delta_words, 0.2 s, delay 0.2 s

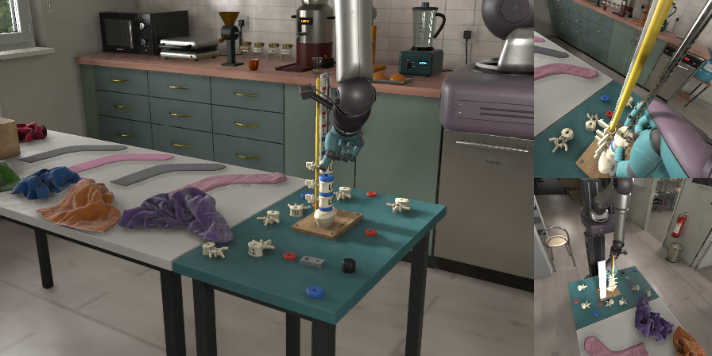R 128 412 1304, -32 94 11, 34 0 94, 19, tips 17 23 107, 17 69 108, 6 45 63, -10 43 56, -22 42 51. Base. Camera 561, 0 32 95, 100 1 0

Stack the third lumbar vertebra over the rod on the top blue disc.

R down 9 close 15t500508497i501491496m500500500r500499500l501499500 B500500500
